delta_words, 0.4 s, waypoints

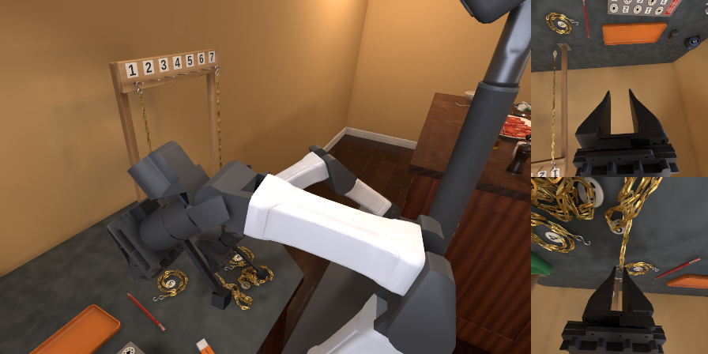R -117 653 604, -52 81 26, -47 -1 -88, 13. L -188 386 354, -73 63 26, -37 -4 -93, 32. Camera 1497, 2 50 87, 100 -4 0

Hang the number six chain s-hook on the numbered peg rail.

R right 12 up 137 near 6 tipaway 1 ccw 13 tipleft 13 close 3 L right 0 tipaway 0 close 1
